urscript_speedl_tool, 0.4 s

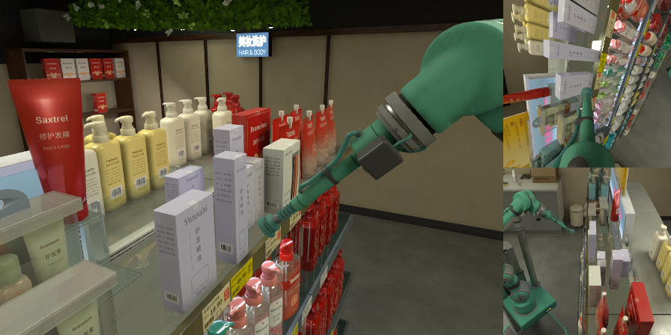R 18 223 432, -68 69 23, 71 70 0, 40. Camera 1652, 0 30 95, 100 1 0

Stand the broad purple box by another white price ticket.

speedl(in_tool([0.000, 0.010, -0.015, -0.14, -0.04, -0.02]), a=5)
rq_move(0)
